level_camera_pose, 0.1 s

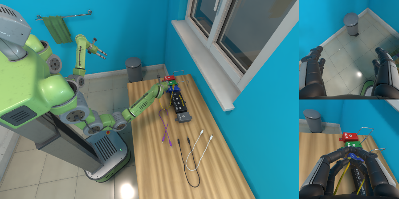R 93 802 748, 28 56 78, 93 -35 -9, 0, tips 18 -4 145, 18 5 145, -18 8 146, -18 -7 147. L -501 747 1110, 12 82 56, 87 19 -45, 126, tips 18 74 147, 18 -74 147, -18 -74 147, -18 74 147. Base. Camera 924, -3 80 60, 100 3 0
R523701437528556578593465491000t500500500i500500500m500500500r500500500 L375687528512582556587519455126t500500500i500500500m500500500r500500500 B500500500

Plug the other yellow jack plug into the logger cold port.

R523707438517551584599492485000t500529480i500459467m500457466r500543466
